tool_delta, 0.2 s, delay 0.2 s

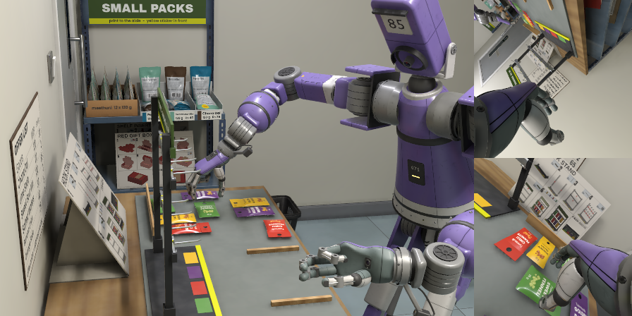R -78 682 1721, -3 100 6, -97 -1 -26, 68, tips 15 5 125, 24 88 126, 6 89 126, -10 40 66. L 146 507 906, -81 -11 -57, 58 -11 -81, 40, tips 15 -19 125, 24 -74 125, 7 -74 125, -10 -40 66. Base. Camera 757, 1 31 95, 100 -2 0

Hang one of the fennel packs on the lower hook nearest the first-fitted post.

R494500534500506505499t500500500i500500500m500501500r500500500 L499500500500500500501t499500500i500500500m500500500r500500500 B500500500
